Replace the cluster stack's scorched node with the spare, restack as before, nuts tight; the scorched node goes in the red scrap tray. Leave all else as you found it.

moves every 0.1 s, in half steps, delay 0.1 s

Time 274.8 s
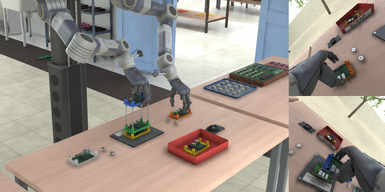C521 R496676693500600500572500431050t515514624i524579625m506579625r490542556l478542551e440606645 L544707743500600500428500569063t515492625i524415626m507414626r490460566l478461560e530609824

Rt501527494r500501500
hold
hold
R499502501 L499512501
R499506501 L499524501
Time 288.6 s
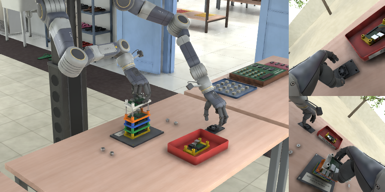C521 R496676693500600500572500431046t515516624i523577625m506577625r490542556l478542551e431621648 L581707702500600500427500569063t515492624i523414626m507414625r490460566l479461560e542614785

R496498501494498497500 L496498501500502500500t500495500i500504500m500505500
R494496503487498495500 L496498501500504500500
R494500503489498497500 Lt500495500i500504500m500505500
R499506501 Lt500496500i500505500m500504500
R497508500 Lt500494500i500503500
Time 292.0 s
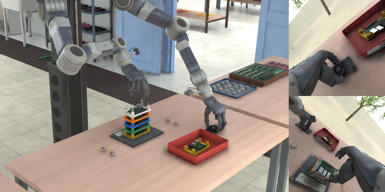C521 R493671689502600494574494433063t515507624i524586625m506585625r490540563l479539558e430618646 L581715703500600500428500570047t515484624i523422626m507422625r490460567l479461560e540618782

R445490422503494500500r500500502l500500501e394460450 L496498498
R440498414501492501500r500500502e379454458
R438504412501492501500e375446468
R438506412504494502500e376440480
R440508414504494502500e384438495
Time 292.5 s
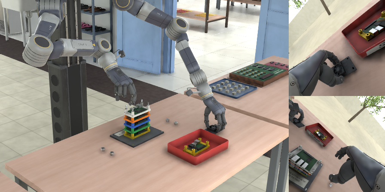C521 R478669667502600496578496438062t515508624i524586625m506585625r490540566l478539559e402607634 L581715702500600500428500570047t515484624i523422626m507422625r490460567l479461560e540618781

R441510415501492501500e394438505
R440512414501492501500e405438513
R441514415503492500500e422434517
R444514418503494500500
R451512428503494500500
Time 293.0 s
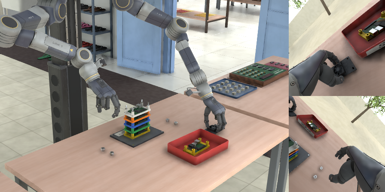C521 R464672645500600499582499443062t515508624i524586625m506585625r490540566l478539559e374589636 L581715702500600500428500570047t515484624i523422626m507422625r490460567l479461560e540618781

R460508441
R471506458500496500500
R481504474
R492500489
hold
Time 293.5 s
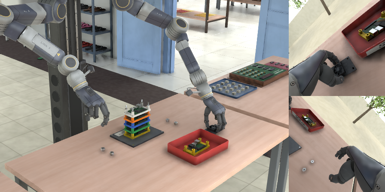C521 R454675630500600500585500447062t515508624i524586625m506585625r490540566l478539559e367579639 L581715702500600500428500570047t515484624i523422626m507422625r490460567l479461560e540618781

R499500501
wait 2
R504498502499496499500
R516496502497490494500e513494493
R531494501495482491500e520494489
R547492502490470487500e524502488
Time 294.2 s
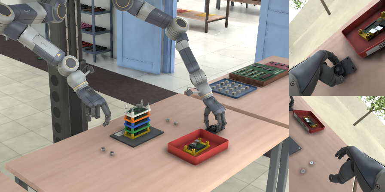C521 R456675630503600499587497451062t515508624i524586625m506585625r490540566l478539559e368578638 L581715702500600500428500570047t515484624i523422626m507422625r490460567l479461560e540618781

R558490508488460484500e531508487
R563492517486450483500e533510485
R563494528486440483500e536512485
R556498541486432486500e539514485 Le500498497
R544506552486428488500e541516485
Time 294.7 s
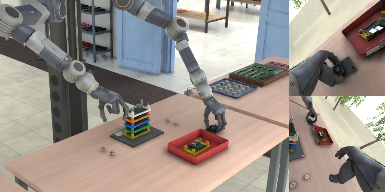C521 R472673633518598492598482490062t515508624i524586625m506585625r490540566l478539559e376580635 L581715702500600500428500570047t515484624i523422626m507422625r490460567l479461560e540618781

R527518566487418495500e548514484
R506526564489418500500e550512486
R483532555490420507500e548514490 Le500502497
R466536546493424513500e545514493
R453536534493432518500e544514494
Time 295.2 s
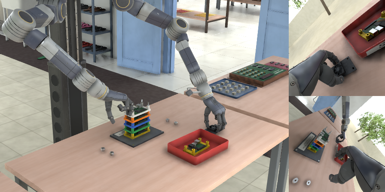C521 R477678648524597498578481560062t515508624i524586625m506585625r490540566l478539559e387583631 L581715702500600500429500570047t515484624i523422626m507422625r490460567l479461560e540619782

R446536521492438521500e540510495
R445530509494448522500e538510497
R450522500495458521500e531506498
R460514496497468517500e531504498
R472510497498478513500e521504499
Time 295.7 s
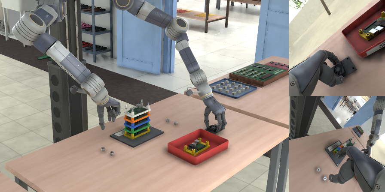C521 R462688652504600501535498594062t515508624i524586625m506585625r490540566l478539559e397585630 L581715702500600500428500570047t515484624i523422626m507422625r490460567l479461560e540618781

R486502500498490507500e508504500
R494500503e506504500
hold
hold
hold
R500512500t500507500i500493500m500493500e499520501 Lt500494500i500505500m500505500
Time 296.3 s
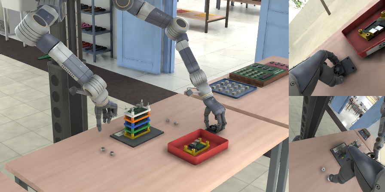C521 R459689652500600500528500596062t515508624i524586625m506585625r490540566l478539559e399586630 L581715702500600500428500570047t515484624i523422626m507422625r490460567l479461560e540618781

R499528501t500512500i500488500m500488500e497538503 L499498501500498500500
R499546501t500512500i500488500m500488500e503550506 Lt500495500i500505500m500505500
R499556501t500510500i500488500m500488500 L497498503500500500500t500501500i500505500m499500500
R500556503t500509500i500495500m500495500 Lt500500499i500501500m500501500
R500548503t500502500i500495500m500495500 Lt500492499i500504499m500503499r500500499l500500499
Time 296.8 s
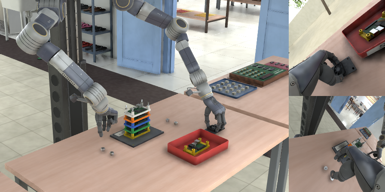C521 R459698652500600500528500596035t515521624i524571625m506571625r490540566l478539559e400595631 L581715702500600500428500569039t515481625i524428626m506426625r490460567l479461560e540619782

R499534501t500503500 Lt501482497i499506499m500508498r500500497l501500497
R499522501e501526507 Lt502477495i499510498m500510497
R499510501t501510498i499495499m500496499r500501498l501500498e497518506 Lt502480495r500500497l501500497
Rt500502500i500499500m500499500r500500501l501500500 Lt502479495i499513497m499511497r500500497l501500497
Rt500499500i500501500m500501500r500500501 Lm499511497r500500497
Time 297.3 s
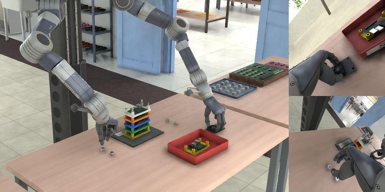C521 R459707652500600500528500596025t515527624i524566625m506566625r490540566l478539559e401603633 L581715703500600500428500570035t515478624i524428626m507428625r490460564l479461557e540618782

L499496501r500500497l500500498
L499478501
L496456501r500500497l500500498
L486440500
L470432498e514470529
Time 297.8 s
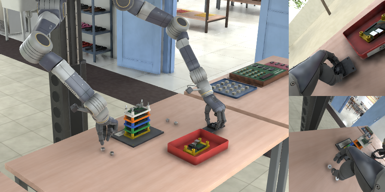C521 R459707652500600500528500596024t515528624i523566625m506566625r490540566l479539559e401603633 L581711703500600500428500569035t515478624i524429625m506428625r490460559l479461554e541616784

L445434495r499499498l500499499e509476530
L425440491e502488526
L415440490e500494520
L411440488r500498499l500499499e500494511
L410440487e503494503
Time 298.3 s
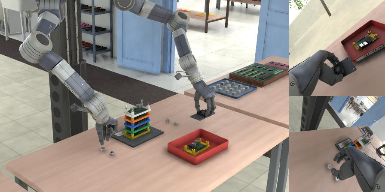C521 R459707652500600500528500596024t515527624i523566625m506566625r490540566l479539559e401603633 L566693701500600500428500569035t515478624i524429625m506428625r490459557l479460552e543612792

L411438488e503494494
L408438488e505496487
L408440488e505496476
L408444488e506498466
L407448487e504502455
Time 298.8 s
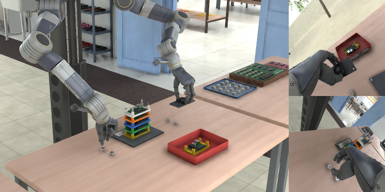C521 R459707652500600500528500596024t515527624i523566625m506566625r490540566l479539559e401603633 L541677697500600500428500569035t515478624i524429625m506428625r490457556l478459551e543611791

L400462485e498512443
L396474486e493518432
L393486486e486524425
L394494485e478528419
L403498488500498500500e473528423
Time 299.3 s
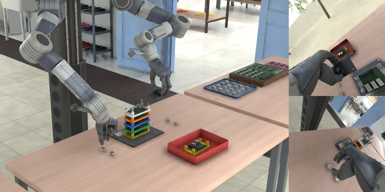C521 R459707652500600500528500596024t515527624i523566625m506566625r490540566l479539559e401603633 L514667693500600500428500569035t515478624i524429625m506428625r490457556l478459551e542615775

L417502491e472526433
L438512493e474522453
L459526495e481518471
L480530500
L494528503
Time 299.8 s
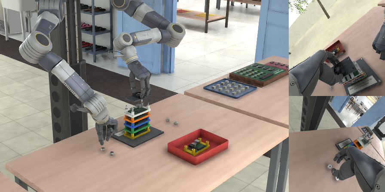C521 R459707652500600500528500596024t515527624i523566625m506566625r490540566l479539559e401603633 L495669690500600500427500569035t515478624i524429625m506428625r490457556l478459551e535621759

L500516503
hold
hold
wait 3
L501498504
hold
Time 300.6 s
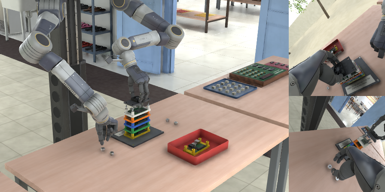C521 R459707652500600500528500596024t515527624i523566625m506566625r490540566l479539559e401603633 L493674690500600500427500569035t515478624i524429625m506428625r490457556l478459551e534623759

hold
hold
R496510501 L500504500
R493524501 L500510500
R493532501 L499512501t503478494m500510497l500499500
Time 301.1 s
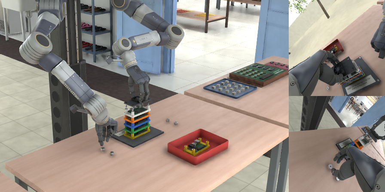C521 R459708652500600500528500596024t515527624i523566625m506566625r490540566l479539559e401604633 L493675690500600500427500569035t515478624i524429625m506428625r490457556l478459551e534623759

R496534501 L499510501
R499528501 L500508503
R500518503 L500506503
R500508503
hold
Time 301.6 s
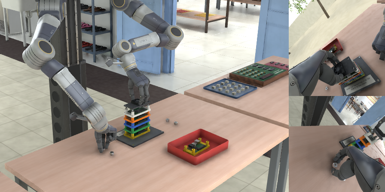C521 R458716652500600500528500596024t515527624i523566625m506566625r490540566l479539559e402610635 L493678689500600500427500569035t516478624i524429625m506428625r490457556l478458551e533624760

hold
R499498501499498499500t500503500i500497500m500496500 L499506501
Rt500504500i500496500 L500512503
Ri500496500m500496500 L500512503
Rt500503500i500496500m500496500 L500510503
Rt500503500i500496500m500496500
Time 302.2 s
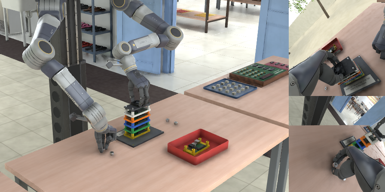C521 R458716651501600500527500596017t515531624i523563625m506562625r490540566l479539559e402610635 L493680689500600500427500569035t516478624i524429625m506428625r490457556l478458551e533625760

Rt500503500i500495500m500496500
Rt500499500i500495500m500495500
R500500503t500503499i500499499m500499499
Rt501512496i499496498m500497498r500500498l500500498
Rt502521493i498494497m500494496r500500497
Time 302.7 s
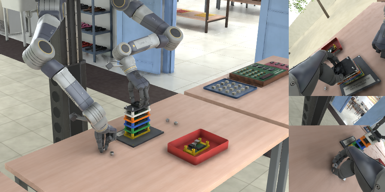C521 R458716651501600500527500596012t515531624i524558625m506557625r490540566l479539559e402610635 L493680690500600500427500569035t516478624i524429625m506428625r490457556l478458551e533625760

Rt502521493i498491497m499491496r500500497l500500497
Rt501519494r500500497
Rt501518494r500500497l501500498
R500494503i498489496r500500497l501501498
R500478503r500500497l500501498
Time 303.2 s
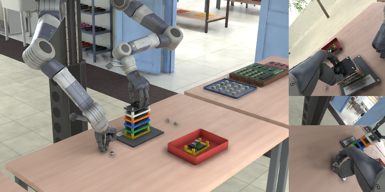C521 R458716651501600500527500596008t516535624i523559625m505558625r490540561l479540556e402610635 L493680690500600500427500569035t516478624i524429625m506428625r490457556l478458551e533625760

R500458503
R501434507r500501497l500500498
R507418513
R510420516l500501498
R511430517
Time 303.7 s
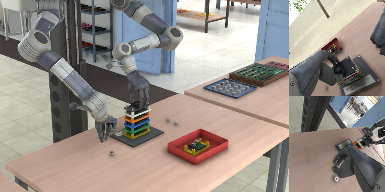C521 R459703653501600500527500596008t516535624i523559625m505558625r490541557l479540553e399600632 L493680689500600500427500569035t516478624i524429625m506428625r490457556l478458551e533625760

R508448514r499501499l500501499 L500500503
R505468511
R501484507
Rt500517493r500502499
hold
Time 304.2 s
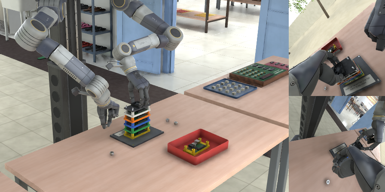C521 R461691655501600500527500596008t516535624i523559625m505558625r490542556l478542551e398590630 L493681690500600500427500569035t516478624i524429625m506428625r490457556l478458551e533625760

hold
hold
hold
R501500504
Lt501479495
